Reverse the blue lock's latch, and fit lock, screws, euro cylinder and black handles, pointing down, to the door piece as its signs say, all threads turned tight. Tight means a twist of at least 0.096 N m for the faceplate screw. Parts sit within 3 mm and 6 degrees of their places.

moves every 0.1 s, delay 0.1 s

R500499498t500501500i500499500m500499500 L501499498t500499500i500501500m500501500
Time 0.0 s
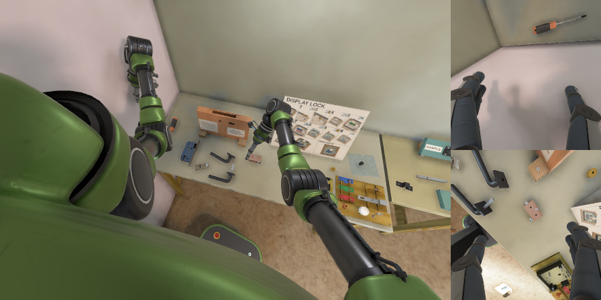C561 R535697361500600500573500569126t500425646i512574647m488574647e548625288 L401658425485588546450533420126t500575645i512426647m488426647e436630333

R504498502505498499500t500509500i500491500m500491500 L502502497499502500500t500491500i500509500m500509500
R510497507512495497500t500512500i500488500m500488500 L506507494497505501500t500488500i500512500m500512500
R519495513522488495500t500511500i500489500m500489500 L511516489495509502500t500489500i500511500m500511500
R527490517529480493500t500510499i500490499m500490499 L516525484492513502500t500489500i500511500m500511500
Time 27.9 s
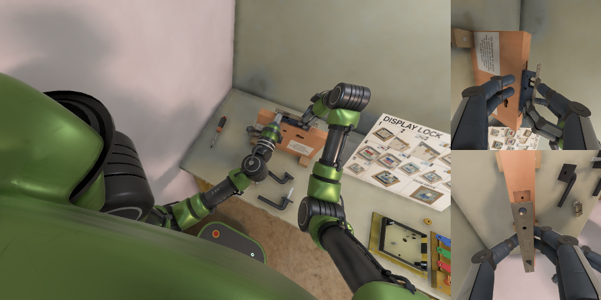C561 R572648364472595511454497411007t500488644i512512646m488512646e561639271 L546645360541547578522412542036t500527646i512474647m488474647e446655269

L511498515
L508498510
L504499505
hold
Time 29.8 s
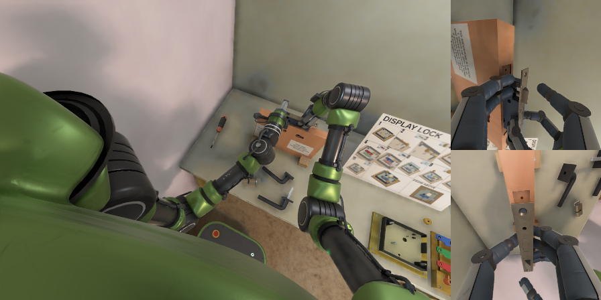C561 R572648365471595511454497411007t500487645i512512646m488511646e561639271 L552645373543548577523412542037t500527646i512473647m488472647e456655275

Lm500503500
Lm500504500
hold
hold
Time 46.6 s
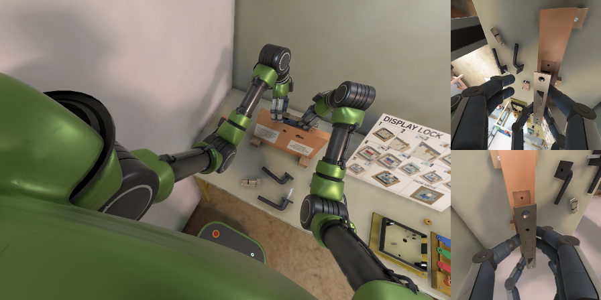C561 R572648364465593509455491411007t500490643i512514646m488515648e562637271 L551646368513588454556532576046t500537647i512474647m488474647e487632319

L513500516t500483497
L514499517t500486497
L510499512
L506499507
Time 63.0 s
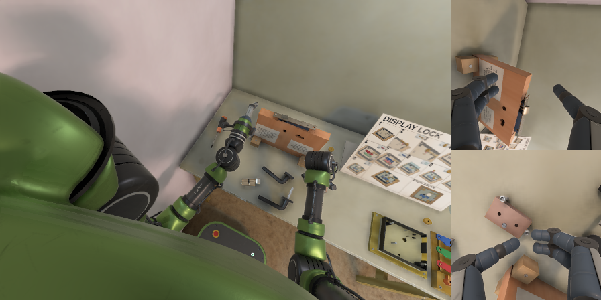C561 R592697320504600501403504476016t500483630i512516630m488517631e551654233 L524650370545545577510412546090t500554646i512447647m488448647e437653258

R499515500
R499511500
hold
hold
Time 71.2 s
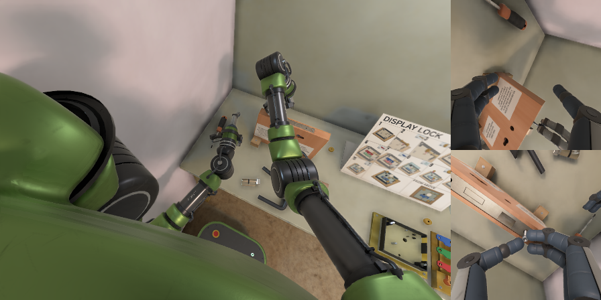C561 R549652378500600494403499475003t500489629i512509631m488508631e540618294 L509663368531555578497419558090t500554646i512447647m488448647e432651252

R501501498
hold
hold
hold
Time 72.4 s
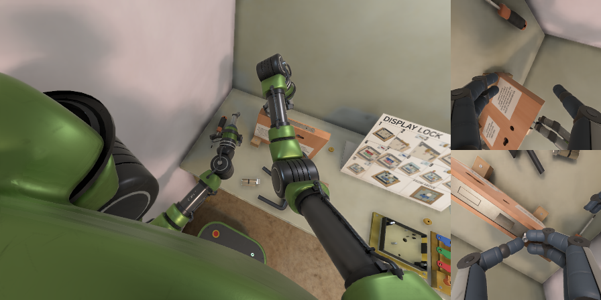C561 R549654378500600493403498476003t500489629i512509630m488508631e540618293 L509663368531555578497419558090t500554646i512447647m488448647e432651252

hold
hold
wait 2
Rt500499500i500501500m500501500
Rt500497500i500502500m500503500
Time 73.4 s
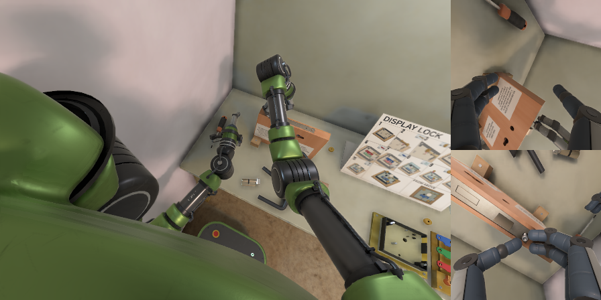C561 R549655378500600494403498475012t500484629i512513631m488513631e540618293 L509663368531555578497419558090t500554646i512447647m488448647e432651252

hold
hold
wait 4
R501498498
R501490498 L502498499
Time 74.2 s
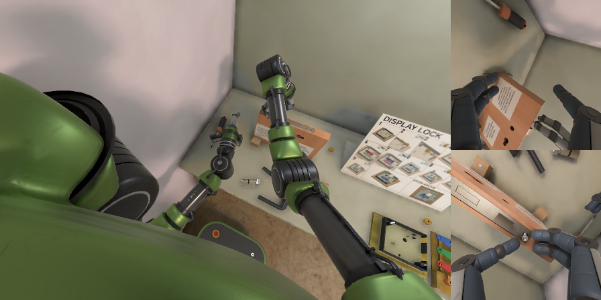C561 R549655378500600494403498475016t500483629i512516631m488516631e540618293 L509663368531555578497419558090t500554646i512447647m488448647e432651252

R502481496501500500500 L503496500501501500500
R507476487504497498500 L505494500502502499500
R515479474507495496500 L505493500
R526491456508493493500 L506492500502502499500
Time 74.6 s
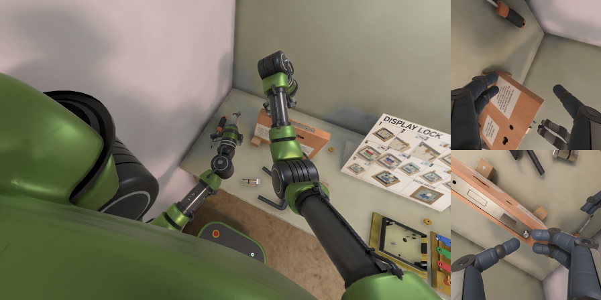C561 R551649375502600497404501473016t500483629i512516631m488516631e541622290 L510662368533554578497418557090t500554646i512447647m488448647e433652252

R535504442507493492500 L507491500502503499500
R541517434505494492500 L509490501503503499500
R544526431503494492500 L509489502503503498500
R544532433501495494500 L510487503503503498500
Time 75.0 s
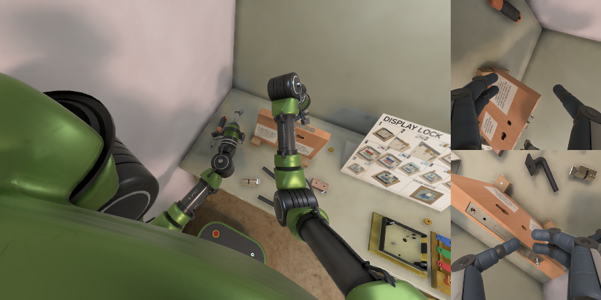C561 R562652357510599504406511467016t500483629i512516631m488516631e545639272 L513659369536551578498417555090t500554646i512447647m488448647e434652254

R544537435499494495500 L510486503503504498500
R545541438498493497500 L511486503503504498500
R545545441497492499500 L511486502503504498500
R546548444497491501500 L510487502503504498500
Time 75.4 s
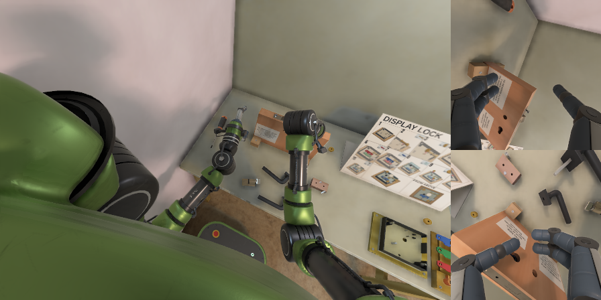C561 R576665337513599504410514460016t500483629i512516631m488517631e549650250 L516655371540548578498415553090t500554646i512447647m488448647e435652255

R546551447497491502500 L509488502503504498500
R547553449497491504500 L508489502503503498500
R546553452498492505500 L507490502503503498500
R542550456499494506500 L506491502
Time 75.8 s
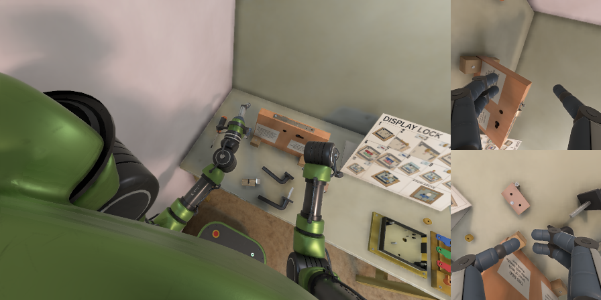C561 R591681321509600502414509450016t500483629i512516631m488517631e551654231 L519651371544545578498414550090t500554646i512447647m488448647e436653257

R537545461500496505500 L505492501502502499500
R529536469500498504500 L504493501502502499500
R521526477500499503500 L503494501
R512515486 L502496500
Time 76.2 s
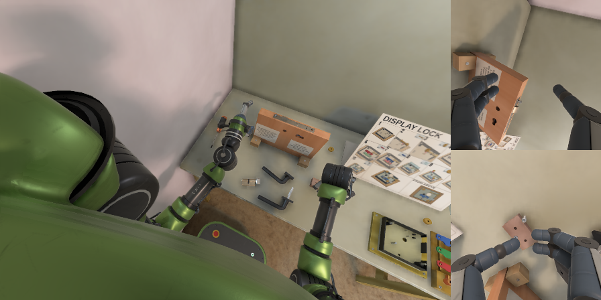C561 R601694310504600502415504447016t500483629i512516631m488517631e549655223 L521649372546543578499413549090t500554646i512447647m488448647e437653257

hold
R502502497
hold
hold
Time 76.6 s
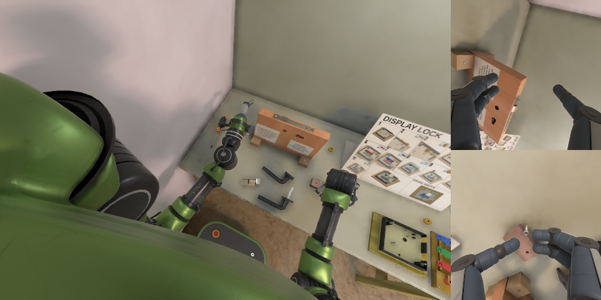C561 R602696308503600502415503447016t500483629i512516631m488517631e549655221 L521648372547542578499413549090t500554646i512447647m488448647e437653258

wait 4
R499499500
hold
hold
hold
R499505500
R499511500
R498515500
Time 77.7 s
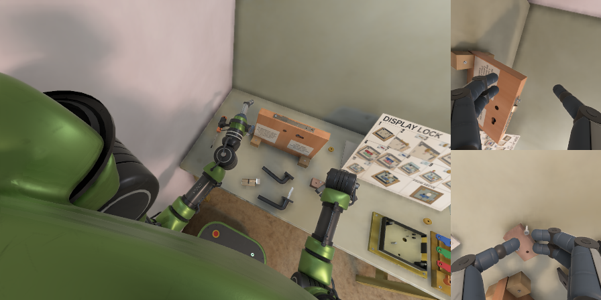C561 R602697309503600502415503447016t500483629i512516631m488517631e549655221 L521648372547542578499413549090t500554646i512447647m488448647e437653258

R498515500501500500500
R499511500
hold
hold
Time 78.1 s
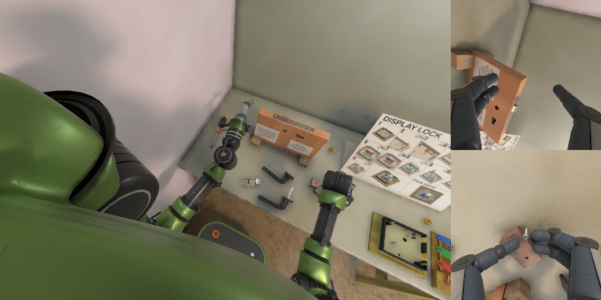C561 R602701309503600502415504447016t500483629i512516631m488517631e548655221 L521648372547542578499413549090t500554646i512447647m488448647e437653258

Rt500499501
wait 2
Rt500503501i500495500m500495500
hold
Rt500504501i500495500m500495500
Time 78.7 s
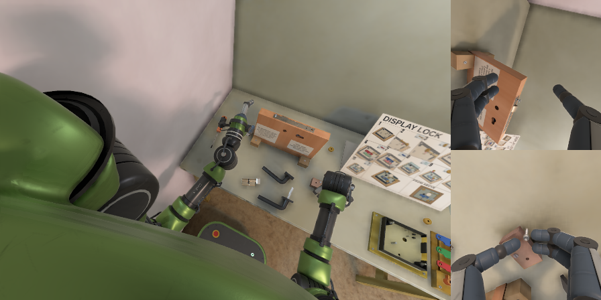C561 R602701309503600503415504447011t500485629i512513631m488514631e548655221 L521649372547542578499413549090t500554646i512447647m488448647e438653258

Rt500504501i500495500m500500499
R499501499t500504501i500495500m500500499
Rt500504501i500495500
Rt500500501i500499500m500499500
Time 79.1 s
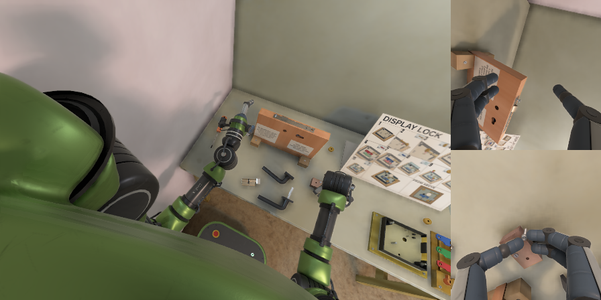C561 R602701309503600503415504447005t500489629i512509631m488514630e548655221 L521648372547542578499413549090t500554646i512447647m488448647e438653258

Rt500499500i500500499m500499500
hold
hold
hold
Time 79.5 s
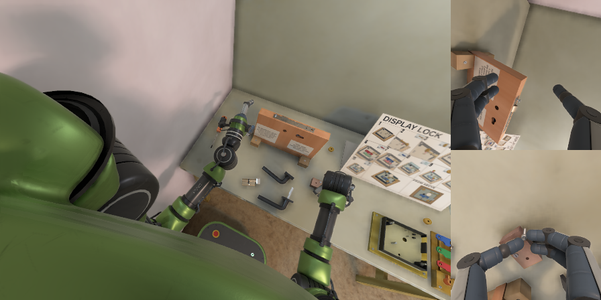C561 R602701309503600503415504447005t500489629i512509631m488513631e548655221 L521648372547542578499413549090t500554646i512447647m488448647e438653258

R499497499
R499492498
R499484499
R500476499t500501500
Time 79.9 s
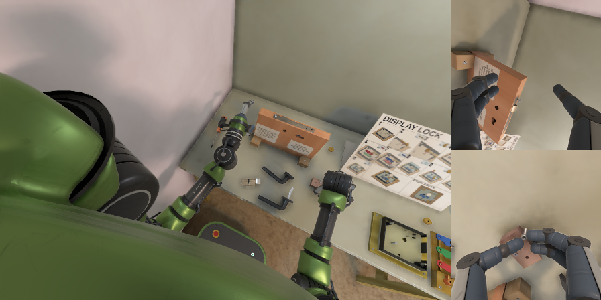C561 R602699309503600502415504447006t500488629i512509631m488513631e548655221 L521648372547542578499413549090t500554646i512447647m488448647e437653257

R499470500
R498465502500500499500
R494459510500500497500
R490453520501500495500
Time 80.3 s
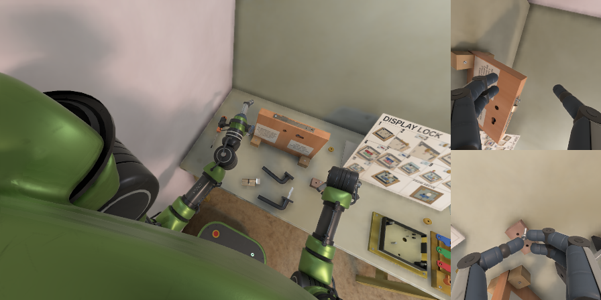C561 R602689310504600503415505447005t500489629i512509631m488513631e549655223 L521648372547542578499413549090t500554646i512447647m488448647e437653258

R484446531504499494500
R480441540506499493500
R477439546508498494500
R476439550510498494500
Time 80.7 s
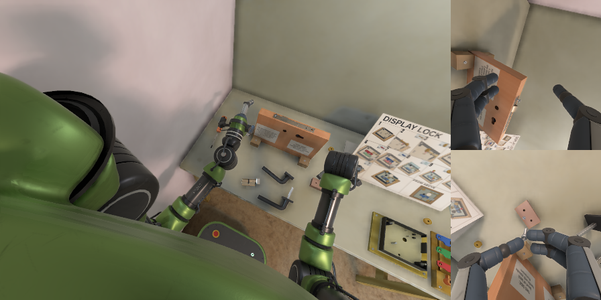C561 R597671321511599508416514447005t500489629i512509631m488513631e552654233 L521648372547542578499413549090t500554646i512447647m488448647e437653258

R475440552511498495500
R475442554511498496500
R474446557511499497500
R475453560511499498500
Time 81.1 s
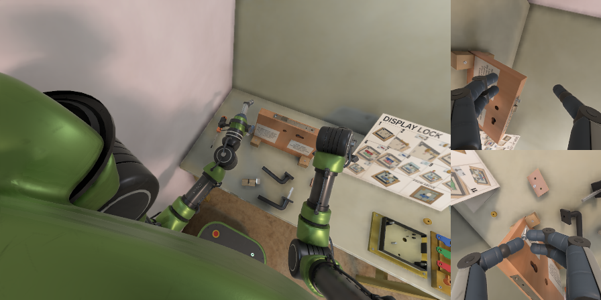C561 R589653339516597519419524447005t500489629i512509631m488513631e553650248 L521648372547542578499413549090t500554646i512447647m488448647e437653257

R478467559508501500500
R482483553506502502500
R488499538503502503500 L500499499
R493510522
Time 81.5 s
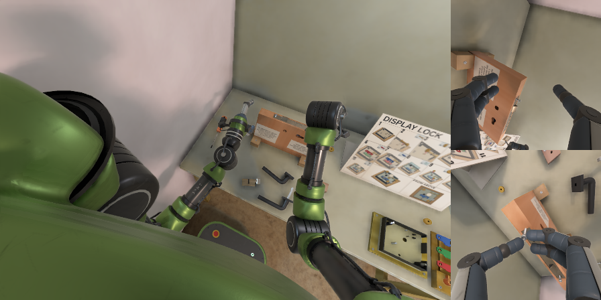C561 R583646356516595526418527450005t500489629i512509631m488513631e552645262 L521649372547542578499413549090t500554646i512447647m488448647e438653257

R497512509
R499510501
R500505499
R500502499500500500500
